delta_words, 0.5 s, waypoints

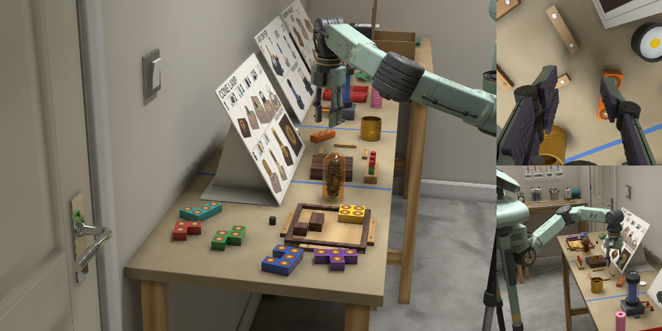R 222 594 1963, 1 100 0, -75 1 67, 45. Base. Camera 680, 0 35 94, 100 0 0

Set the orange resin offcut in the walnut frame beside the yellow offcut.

R left 2 down 24 away 66 cw 4 tipleft 1 B500500500
